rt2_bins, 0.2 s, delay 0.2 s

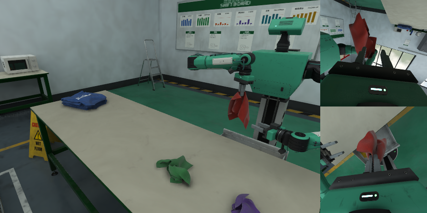R 444 -83 1115, 0 0 -100, -46 -89 0, 3. L 543 65 988, -33 -94 -6, 94 -33 -1, 45. Base. Camera 1563 297 1459, -67 -64 -37, -69 72 0

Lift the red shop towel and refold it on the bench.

0 128 128 128 128 128 128 242 128 128 128 128 128 128 151 128 128 128
